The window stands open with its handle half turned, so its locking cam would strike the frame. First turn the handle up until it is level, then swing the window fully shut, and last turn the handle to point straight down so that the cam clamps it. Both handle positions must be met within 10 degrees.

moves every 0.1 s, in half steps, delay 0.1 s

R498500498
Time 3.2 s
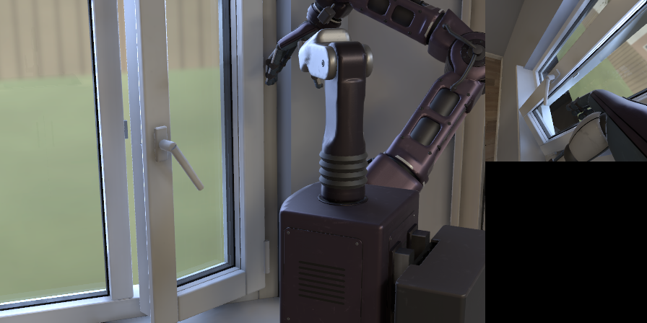C515 R523562622500600500412500547081t513490603i518589604m503590605r489590602l476588586e595549583

Rt506503501i500503499m500501500
Rt531522501i501508497m500508499r500503499
R496500498t549548489i503521488m500521494r499511496l498504498
Rt543570472i504527481m500528489r497524487l495508494
Rt510576460i504523481m500526486r496526483l492513488
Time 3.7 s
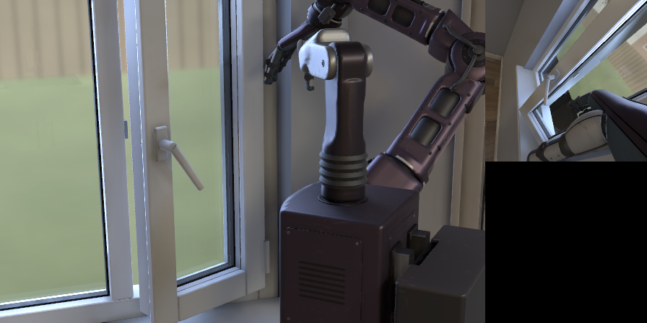C515 R523562622500600500412500547072t553519601i519602598m503604602r489597600l476589585e595549583

Rt489554468i502514486m500519486l492512488
Rt482528484i501504496m500508493r499507493l495506494
Rt490508496i500499500m501502498l497503497
Rt496502499i499483510m501490507r500496503l499500499
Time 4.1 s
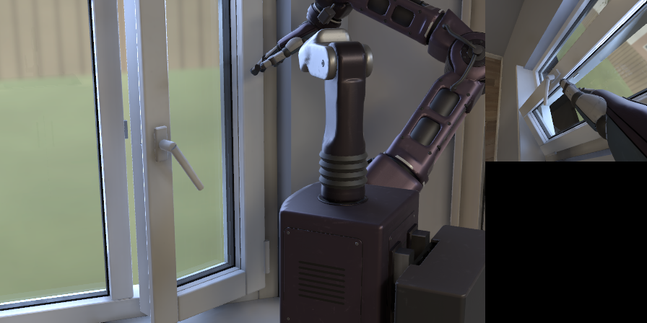C515 R523562622500600500412500547028t554582565i522619583m503626588r486619585l468599576e595549583

Rt501499501i498464511m501470512r501481511l501493504
Rt503497503i498456503m500455507r502461510l504476508
Rt504496503i498467495m500460499r503460503l505465503
Rm500474493r502468495l504469497
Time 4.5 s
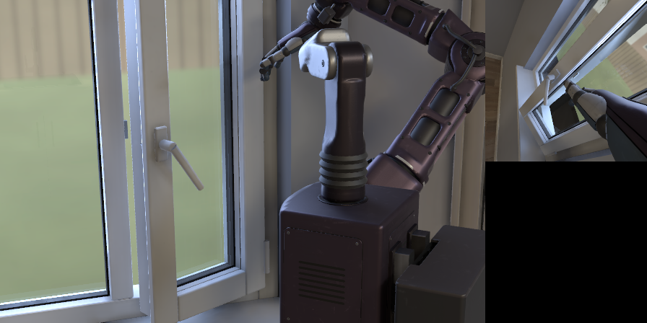C515 R523562622500600500412500547000t552583565i520585595m504597600r487599595l469590581e595549583

Ri500494496
Ri500498499m500495498
Rr500497498l501497497
R492504501506504499500
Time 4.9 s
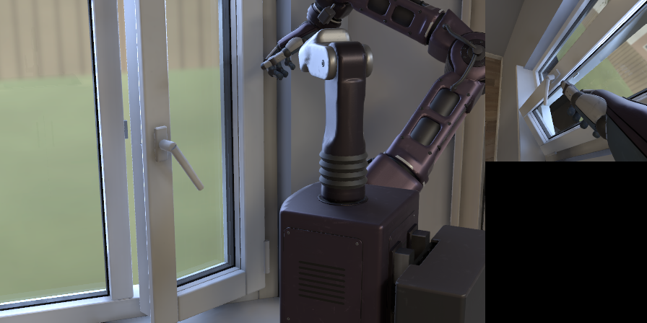C515 R523562622500600500412500547000t554580567i519568588m504571593r489567590l473560578e595549583

R485514508512512499500e502504502
R477524512520520500500e505510510
R468534519524526504500e508514515
R462542524525526512500e510522521
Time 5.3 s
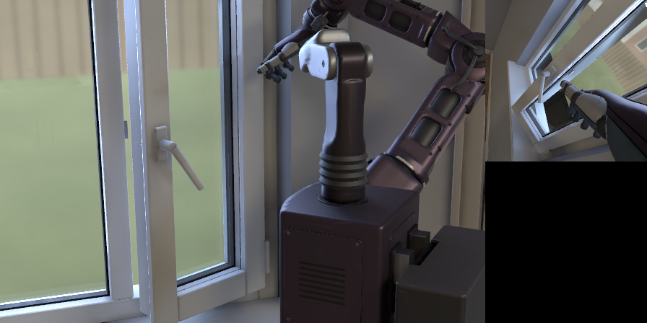C515 R520565624500600510417495555000t554580567i519568588m504571593r489566589l474558576e595550584

R458550524522524522500e513532531
R458552524517520530500e516548543
R458552522514514535500e515556549
R458548518508510537500e514554543
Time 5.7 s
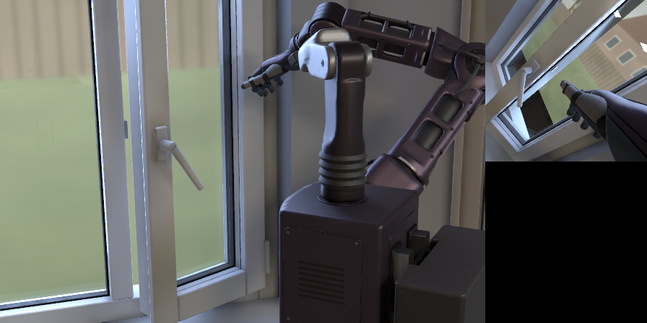C515 R512575630487596524429474566000t554580567i519567588m504571594r489566589l474558576e598559592

R459546514504508540500
R463544512500506540500
R465544510496504541500
R465544510494504541500
